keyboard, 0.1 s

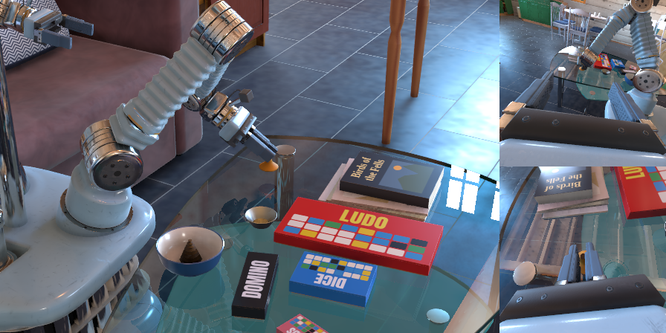R 46 916 1737, 76 61 -23, -28 -1 -96, 14. L -419 696 1933, 93 16 -33, -34 -1 -94, 94. Camera 984, 0 48 88, 100 0 0

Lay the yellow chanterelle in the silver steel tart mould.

R> a1 r7 s15 e3 l1 x2
